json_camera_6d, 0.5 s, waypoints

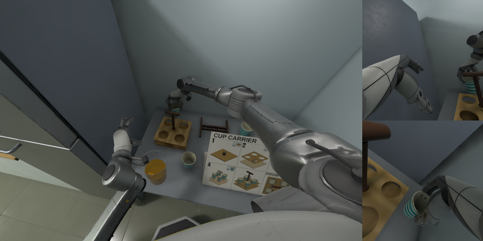R -39 -94 945, 1 61 79, -97 -19 17, 55, tips 13 15 134, 25 86 135, 7 86 135, -11 45 63. L -211 51 640, 10 -12 99, 41 91 6, 99, tips 9 7 134, 26 -108 135, 7 -109 135, -11 -44 71. Base. Head -17 49. Camera 768, 0 -66 -75
{"right": {"position": [-0.039, -0.094, 0.945], "rotation": [-0.254, 0.769, -0.587, -0.967, -0.192, 0.166], "gripper": 0.055, "thumb": [0.013, 0.015, 0.134], "index": [0.025, 0.086, 0.135], "middle": [0.007, 0.086, 0.135], "ring": [-0.011, 0.045, 0.063]}, "left": {"position": [-0.211, 0.051, 0.640], "rotation": [0.905, -0.400, -0.141, 0.412, 0.909, 0.064], "gripper": 0.099, "thumb": [0.009, 0.007, 0.134], "index": [0.026, -0.108, 0.135], "middle": [0.007, -0.109, 0.135], "ring": [-0.011, -0.044, 0.071]}, "base": [0.000, 0.000, 0.000], "head": [-0.299, 0.850]}

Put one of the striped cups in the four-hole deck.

{"right": {"position": [-0.084, -0.104, 0.887], "rotation": [0.105, 0.789, -0.605, -0.994, 0.080, -0.069], "gripper": 0.054, "thumb": [0.012, 0.015, 0.134], "index": [0.026, 0.086, 0.135], "middle": [0.007, 0.084, 0.135], "ring": [-0.011, 0.044, 0.066]}, "left": {"position": [-0.212, 0.051, 0.641], "rotation": [0.905, -0.401, -0.142, 0.413, 0.908, 0.065], "gripper": 0.099, "thumb": [0.009, 0.007, 0.134], "index": [0.026, -0.108, 0.135], "middle": [0.006, -0.110, 0.135], "ring": [-0.011, -0.044, 0.071]}, "base": [0.000, 0.000, 0.000], "head": [-0.299, 0.850]}
